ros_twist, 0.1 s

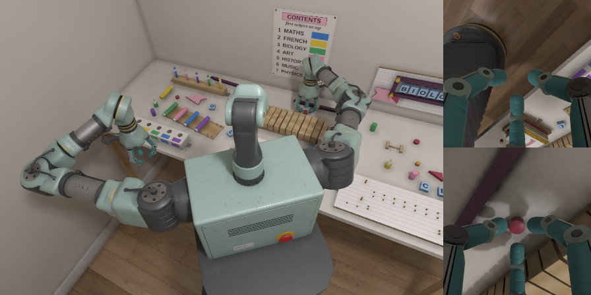R 593 -421 32, -1 0 -100, -87 49 1, 29, tips 0 -22 146, 19 11 146, -20 12 146. L 369 302 215, 0 -1 -100, 85 52 0, 29, tips 0 23 147, 19 -11 147, -20 -11 147. Base. Camera -321 78 996, 64 -5 -77, -21 -97 -10

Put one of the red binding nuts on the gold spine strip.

right_twist: {linear: {x: 0.001, y: -0.001, z: -0.006}, angular: {x: 0.00, y: 0.00, z: 0.00}}
right_gripper: {position: 0.029}
right_thumb: {thumb_x: 0.000, thumb_y: 0.000, thumb_z: 0.000}
right_index: {index_x: 0.000, index_y: 0.000, index_z: 0.000}
right_middle: {middle_x: 0.000, middle_y: 0.000, middle_z: 0.000}
left_twist: {linear: {x: 0.000, y: 0.000, z: 0.000}, angular: {x: 0.00, y: 0.00, z: 0.00}}
left_gripper: {position: 0.030}
left_thumb: {thumb_x: 0.000, thumb_y: 0.000, thumb_z: 0.000}
left_index: {index_x: 0.000, index_y: 0.000, index_z: 0.000}
left_middle: {middle_x: 0.000, middle_y: 0.000, middle_z: 0.000}
cmd_vel: {linear: {x: 0.000, y: 0.000}, angular: {z: 0.00}}
